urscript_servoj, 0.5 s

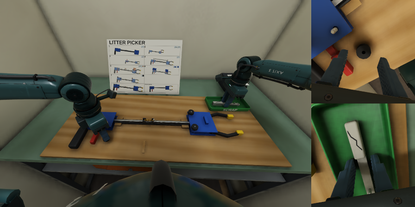R joints 97 43 -111 65 -76 77 -72, 570 -341 33, -1 4 -100, 100 2 0, 26. L joints 110 57 -115 129 93 -77 23, 347 212 63, 1 0 -100, -73 -68 0, 49. Torso joints 328. Base. Head 2 43. Camera 112 3 441, 73 3 -68, 4 -100 0
servoj([1.6857, 0.7557, -1.9378, 1.1289, -1.3256, 1.3402, -1.2650]) # right
rq_move(195) # right
servoj([1.9243, 0.9961, -2.0156, 2.2601, 1.6218, -1.3384, 0.3964]) # left
rq_move(142) # left
set_torso([0.328])
set_base([0.000, 0.000, 0.0000])
set_head([0.0411, 0.7511])

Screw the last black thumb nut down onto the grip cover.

servoj([1.7153, 0.7631, -1.9314, 1.1482, -1.3240, 1.3695, -1.2523]) # right
servoj([1.8956, 0.9903, -2.0321, 2.2593, 1.5836, -1.3158, 0.5067]) # left
rq_move(170) # left
